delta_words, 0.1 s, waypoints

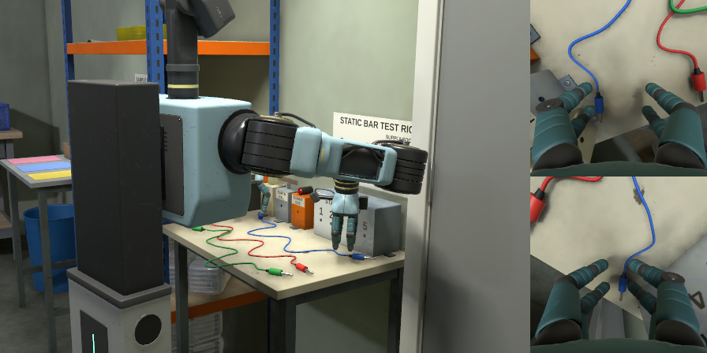R 202 458 1449, -1 100 6, 25 -6 97, 26, tips 19 -21 131, 19 21 131, -19 21 131, -19 -21 131. L -45 460 1804, 0 100 -4, -99 0 -10, 70, tips 19 43 131, 19 -43 131, -19 -43 131, -19 43 131. Base. Camera 1326, 0 20 98, 100 -1 0

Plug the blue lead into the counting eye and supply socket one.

R right 4 down 6 near 4 open 19t500488500i500512500m500512500r500488500 L right 4 down 6 away 2 cw 1 close 1t500499499i500499499m500499499r500501499 B500500500
